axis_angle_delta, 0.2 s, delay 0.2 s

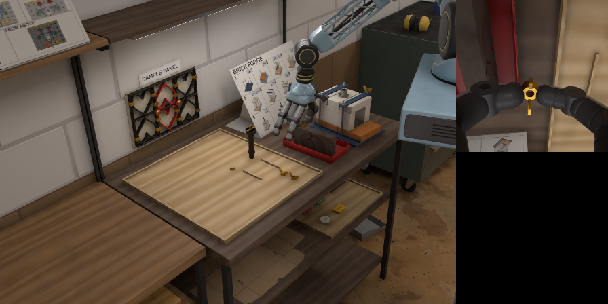R 579 -350 130, 3 6 -100, 37 93 6, 11, tips 0 -20 158, 30 103 172, 0 14 160, -30 102 173. Base. Camera 59 1307 1052, 38 -77 -51, -91 -42 -5

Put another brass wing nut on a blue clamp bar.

position: -1.9 -9.5 2.6; rotation: -0.27 0.37 -0.89 1.4; gripper: 0.0; thumb: 0.0 0.3 -0.1; index: 0.0 -0.2 0.1; middle: 0.0 -0.6 -0.3; ring: 0.0 -0.2 0.1
base: 0.0 0.0 0.0
